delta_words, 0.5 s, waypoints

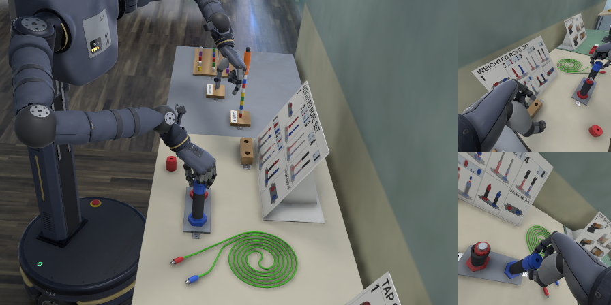R -4 874 1068, 0 100 1, 98 0 -22, 16, tips 10 25 124, 16 68 125, 7 45 63, -10 43 56, -22 42 51. L 60 781 1460, -23 88 -41, -86 0 50, 32, tips 14 -14 124, 15 -79 126, 6 -43 74, -10 -40 66, -22 -39 60. Base. Camera 1024, 5 58 81, 100 -9 0

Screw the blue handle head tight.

R left 2 near 1 tipnear 1 cw 14 close 14t513518495i502480494m500500500r500500501l501500500 L left 1 close 1t500500500i500500500m500500500r500500500l500499499 B500500500
